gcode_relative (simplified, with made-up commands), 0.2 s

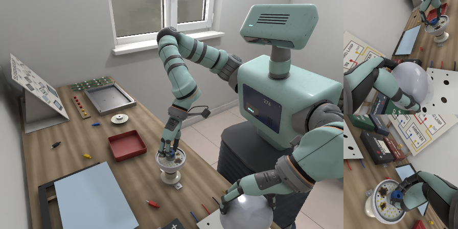R 503 19 127, 0 -1 -100, 87 50 0, 19, tips 15 23 104, 18 54 106, 3 54 105. L 448 299 193, 0 0 -100, -91 41 0, 81, tips 13 13 102, 18 -89 104, 3 -89 105. Base. Camera 696 474 591, -33 -77 -54, -92 39 0

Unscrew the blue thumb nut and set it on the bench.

T1 G91 G1 X0.2 Y-0.3 Z0.1 A0.1 B0.0 C17.6 S4.3
T1 M100 (thumb) 1.0 -16.8 7.9
T1 M100 (index) 1.9 12.1 5.1
T1 M100 (middle) 0.1 4.5 2.1
T2 G91 G1 X0.0 Y0.0 Z0.0 A0.0 B0.0 C0.0 S74.5
